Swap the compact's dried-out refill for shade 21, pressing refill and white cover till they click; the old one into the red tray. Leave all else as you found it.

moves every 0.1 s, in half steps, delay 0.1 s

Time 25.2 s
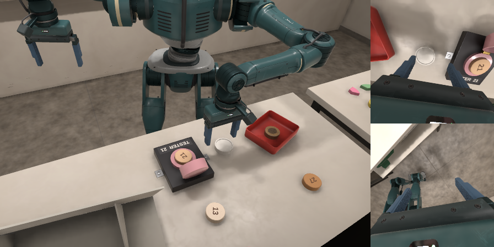C543 R409604429500600499400500498110e382533498 L535643393500600499409499459080e599585428

L514506508
hold
L500500500
hold
hold
L500518500
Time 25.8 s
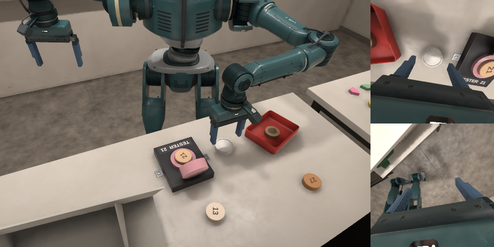C543 R409604429500600499400500498110e382533498 L538644395500600500409500460080e604585431

L501536499500500500494
L501542499
L500536500500500500490
L499528501
L499520499
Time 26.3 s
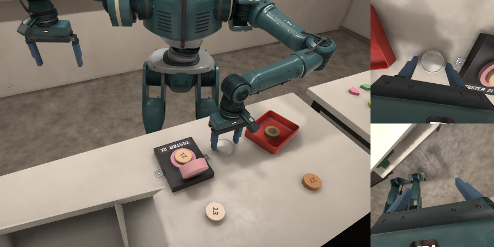C543 R409604429500600499400500498110e382533498 L538653395500600500409500460069e603589431

hold
hold
hold
L501500501500500500478
hold
hold
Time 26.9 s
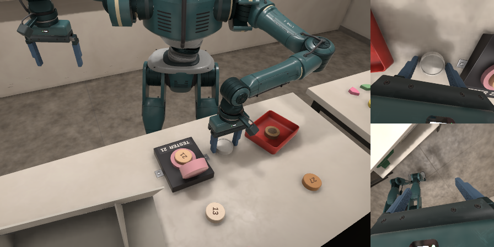C543 R409604429500600499400500498110e382533498 L538654395500600500409500460065e603590431

hold
hold
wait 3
L500488500
L499472499
L497454497
